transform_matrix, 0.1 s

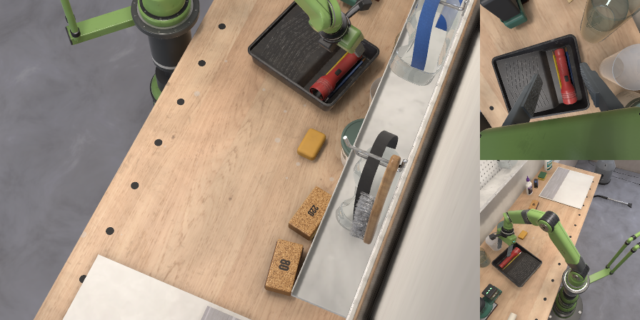R 306 337 133, -21 39 -90, 88 47 0, 70. Camera 1198 -248 1611, -42 15 -89, 36 93 -1
matrix: -0.425 0.881 -0.209 0.306 0.788 0.474 0.394 0.337 0.446 0.003 -0.895 0.133; gripper: 0.070

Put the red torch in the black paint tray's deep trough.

done
